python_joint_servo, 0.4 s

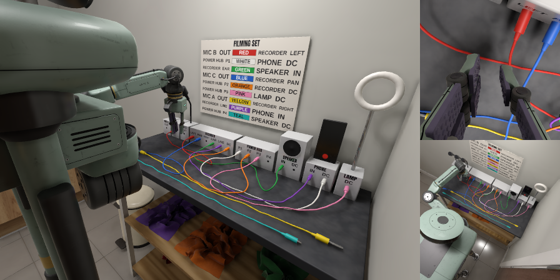R joints -83 104 74 99 -103 -98 -40, 666 258 944, 10 3 -99, 34 -94 0, 22. Torso joints 584. Base. Camera 59 -414 1252, 73 58 -37, 63 -78 3
arm.servo_j([-1.447, 1.813, 1.293, 1.736, -1.796, -1.711, -0.692])
arm.gripper.move(0.022)
torso.move(0.584)
base.move(0.000, 0.000, 0.000)

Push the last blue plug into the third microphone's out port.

arm.servo_j([-1.531, 1.834, 1.309, 1.766, -1.802, -1.705, -0.934])
